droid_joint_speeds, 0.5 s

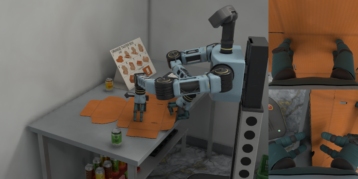R joints 80 3 -109 123 46 -96 124, 304 37 9, 49 0 -87, 87 1 49, 34, tips 19 -25 110, 19 25 109, -19 25 109, -19 -25 109. L joints 83 20 -96 82 -96 80 -27, 500 53 14, 1 0 -100, 2 -100 0, 112, tips 18 66 131, 19 -66 131, -19 -67 131, -19 66 131. Torso joints 616. Base. Camera 163 1829 922, 19 -90 -38, -98 -20 0

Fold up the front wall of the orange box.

[0.05, 0.09, 0.04, -0.09, 0.01, 0.09, -0.16, 0.70, 0.000, 0.000, 0.000, 0.000, 0.000, 0.000, 0.000, 0.000, 0.000, 0.000, 0.000, 0.000, 0.02, 0.01, 0.01, 0.01, 0.01, 0.02, 0.00, 0.10, 0.000, 0.000, 0.000, 0.000, 0.000, 0.000, 0.000, 0.002, 0.002, 0.000, 0.000, 0.000, 0.000, 0.000, 0.000, 0.000]
